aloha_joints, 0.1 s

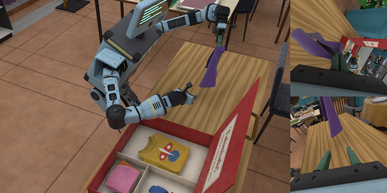R joints 105 59 -75 111 -58 43 -42, 516 -124 1005, 18 87 -47, 98 -21 -3, 50. L joints 129 44 -67 86 -65 79 66, 573 159 1184, 22 -67 -71, 21 -67 71, 3. Torso joints 385. Base. Camera 793 -1297 2056, -32 67 -67, 90 44 0
[2.246, 0.771, -1.170, 1.501, -1.130, 1.382, 1.151, 0.03, 1.825, 1.026, -1.305, 1.930, -1.015, 0.747, -0.724, 0.45, 0.385, 0.000, 0.000, 0.000]

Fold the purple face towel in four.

[2.278, 0.779, -1.187, 1.475, -1.054, 1.424, 1.067, 0.02, 1.779, 0.992, -1.275, 1.917, -0.965, 0.729, -0.802, 0.45, 0.383, 0.000, 0.000, 0.000]
